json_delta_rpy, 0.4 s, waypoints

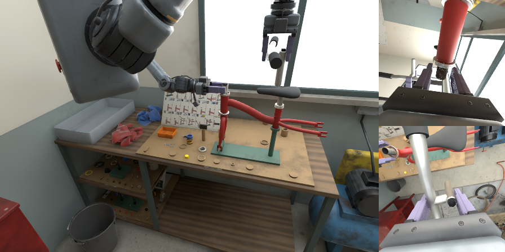R 515 -240 539, 0 0 -100, 64 -77 1, 61. L 506 5 367, 64 -77 0, 77 64 0, 45. Base. Camera -79 -694 698, 42 75 -50, 85 -52 -6

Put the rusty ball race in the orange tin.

{"right": {"position": {"x": 0.3, "y": -0.1, "z": 1.7}, "rotation": {"roll": 0.0, "pitch": 0.0, "yaw": 0.1}, "grip": 0.54}, "left": {"position": {"x": 0.2, "y": -0.5, "z": -9.6}}, "base": {"forward": 0.1, "left": 0.2, "turn_left": 0.0}}
